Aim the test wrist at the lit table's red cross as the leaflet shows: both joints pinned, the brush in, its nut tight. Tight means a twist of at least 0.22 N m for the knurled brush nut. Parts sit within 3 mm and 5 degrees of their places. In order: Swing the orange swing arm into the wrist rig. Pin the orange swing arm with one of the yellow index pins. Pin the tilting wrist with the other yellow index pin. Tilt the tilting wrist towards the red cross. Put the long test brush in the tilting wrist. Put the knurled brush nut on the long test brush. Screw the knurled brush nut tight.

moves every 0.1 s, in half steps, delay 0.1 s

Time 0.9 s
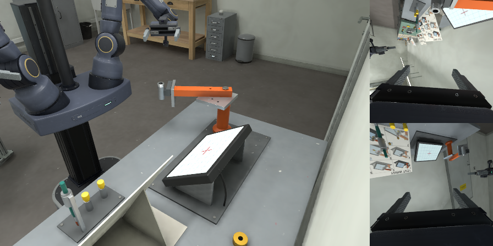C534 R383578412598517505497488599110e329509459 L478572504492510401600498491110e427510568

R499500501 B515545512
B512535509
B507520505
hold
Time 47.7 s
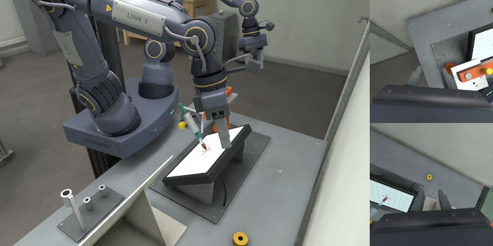C534 R523591364525595481492482402034e434514397 L570603497517595472415500447050e498513546

R523596480508500511500
R523604480510500513500
R523604480510500513523
R523602480510500513500
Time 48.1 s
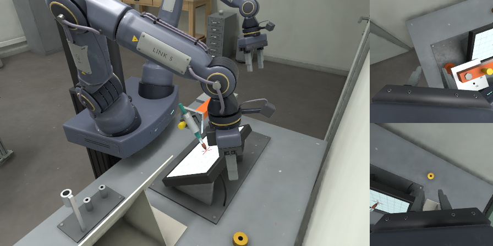C534 R528612360516598487493488401034e448520388 L571603497517595472415500447050e498513546

R523602480510500513500
R523602480510500513500
R521602482510502513500
R518594484510502510500
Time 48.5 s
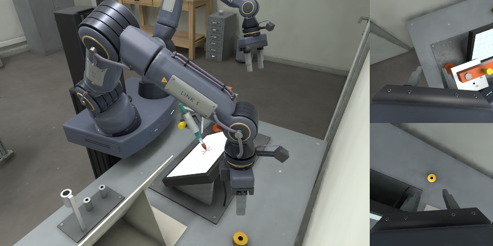C534 R533634355507600495494495400057e463533379 L571604497517595472415500447050e498513546

R514588489508500509500
R509572492504500507500
R504558496
R501542499500500500500
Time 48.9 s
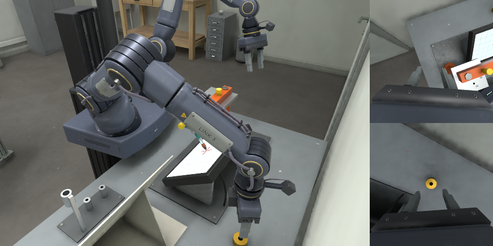C534 R536651353500600500493500400057e474547374 L571603497517595472415500447050e498513546

R499528499
R499512499
R499502501
hold
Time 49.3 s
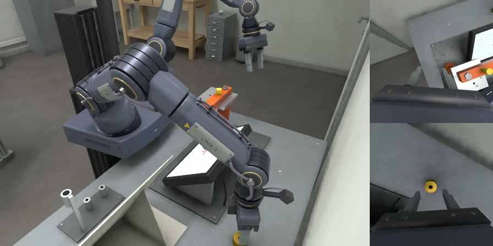C534 R536657353500600500493500400057e476551373 L570603497517595472415500447050e498513546

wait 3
R501522501
R503544503
R503556503
R500550503e514538489
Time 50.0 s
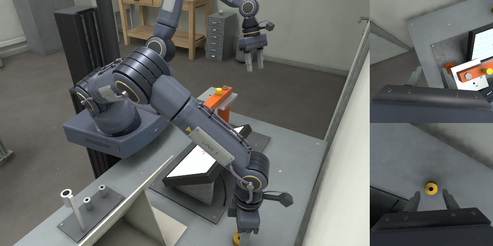C534 R537661353500600500493500400057e478553372 L570603497517595472415500447050e498513546

R499538501
R499524501500498500500
R499512501
R499504501500500500500
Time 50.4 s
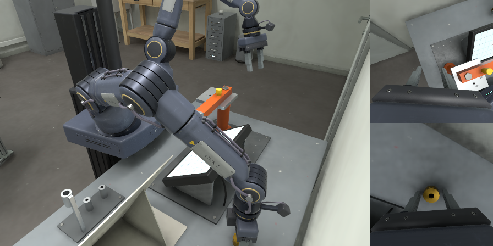C534 R537669353500600500494500400057e480559371 L570603497517595472415500447050e498513546

hold
R499498501500500500473
hold
hold
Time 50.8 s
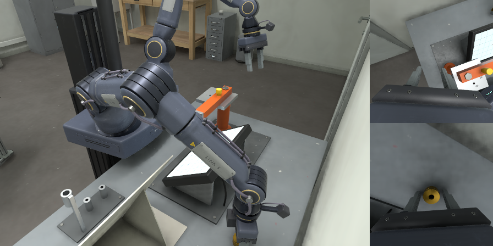C534 R537670353500600500494500400056e480560370 L570603497517595472415500447050e498513546

hold
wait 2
R499494501
R499470501
R500440500499498499500
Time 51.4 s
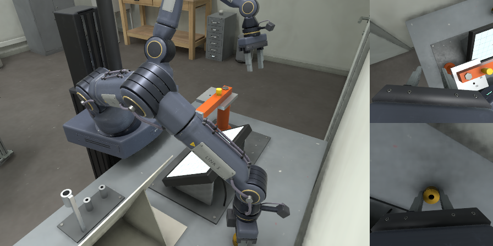C534 R537670353500600500494500400039e480560370 L570603497517595472415500447050e498513546

R501412499496490496500
R500396497492480494500
R500392497487472493500
R501390499484466493500
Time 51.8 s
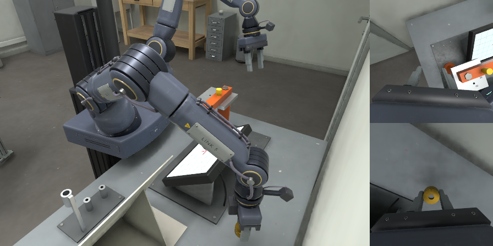C534 R537655352502600497501497400039e475549373 L570603497517595472415500447050e498513546

R501390499484464493500
R501392499486466491500
R503394497486466491500
R503390497486464491500
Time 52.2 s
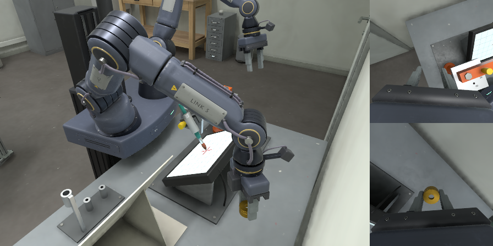C534 R538632352510599488525486404039e466536378 L570603497517595472415500447050e498513546

R501390499486464491500
R501394499486466491500
R501394499484468493500
R503400500486470491500
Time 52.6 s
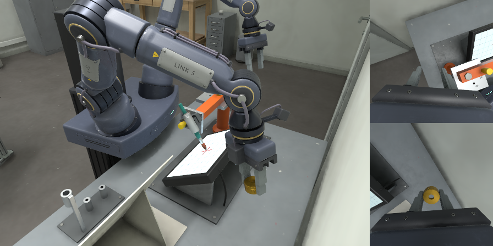C534 R538610351520596481547474415039e456527383 L570603497517595472415500447050e498513546

R503416500487474493500
R501432499492478494500
R500460500494488497500
hold
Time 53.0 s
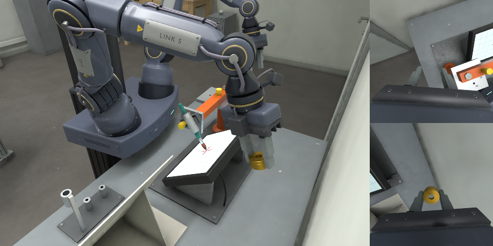C534 R539592351529593478560464429039e449522386 L570603497517595472415500447050e498513546

hold
hold
hold
B493501500
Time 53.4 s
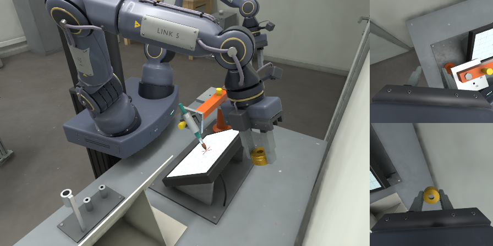C534 R539590351529593477561463430039e448522387 L571603497517595472415500447050e498513546

B481503500
B467506500
B455508500
B446510500
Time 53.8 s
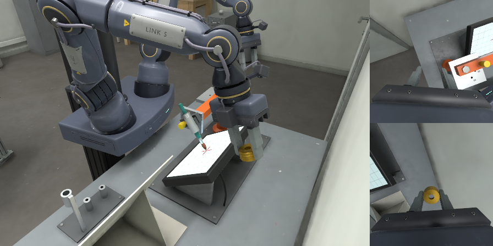C534 R531591356529593477562464430039e442521391 L563603502517595473415500447050e491513550

B440511500
B436512500
B436511501
B439511501
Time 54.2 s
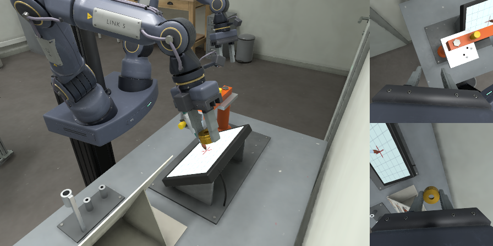C534 R510590370529593477561463430039e422521404 L541603517517595472415500447050e471513563

B445510500
B455508500
B468505500
B480503500
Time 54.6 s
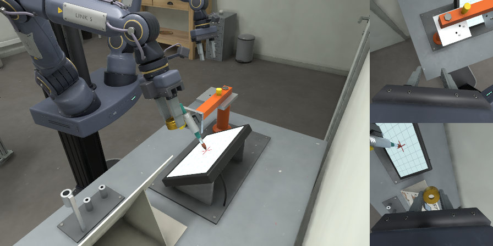C534 R492590383530593477561463430039e403522417 L523603529517594472415500447050e453513576

hold
hold
hold
hold
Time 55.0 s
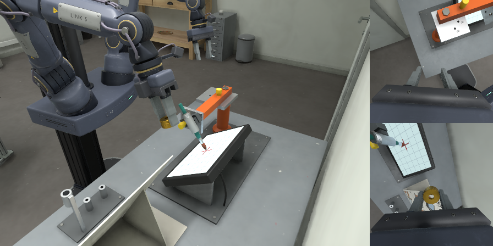C534 R490591384529593477562464430039e399522419 L521604530517595472415500447050e448513579

hold
hold
hold
R497502528494492500500
